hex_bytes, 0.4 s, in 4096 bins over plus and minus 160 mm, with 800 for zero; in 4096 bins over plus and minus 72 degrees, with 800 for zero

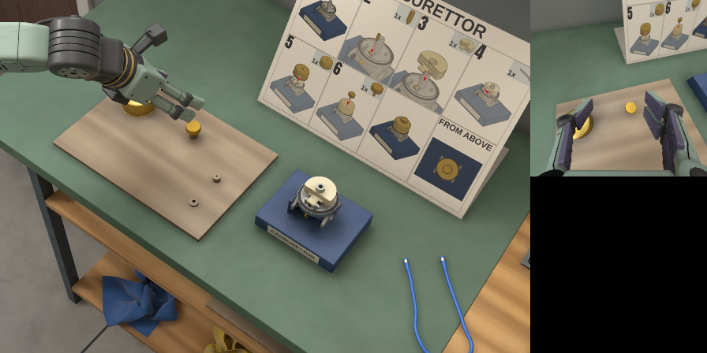R -92 907 845, 50 76 42, 64 0 -77, 80. Base. Camera 1014, 5 80 60, 100 -6 0

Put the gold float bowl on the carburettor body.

6C84DB86E8D68AF71154D800800800
